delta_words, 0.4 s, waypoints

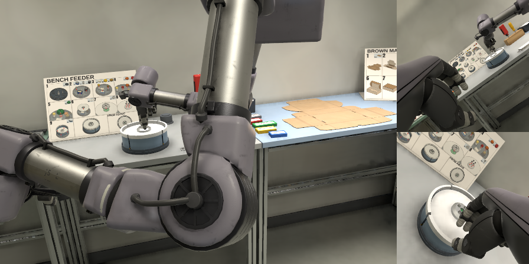R -227 380 1183, -2 100 6, -23 -7 97, 20, tips 15 29 125, 22 64 125, 5 64 125, -11 40 66, -27 38 59. L -323 327 608, -10 83 55, 14 56 -82, 40, tips 15 -20 124, 23 -75 125, 5 -74 125, -11 -40 66, -27 -37 59. Base. Camera 503, -2 34 94, 100 6 0

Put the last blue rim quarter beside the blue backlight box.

R up 20 tipaway 0 open 6t500496500i500504500m500504500r500500499l500500500 L down 1 tipright 1 close 1t500500500i500500500m500500500r500500500l500499500 B500500500
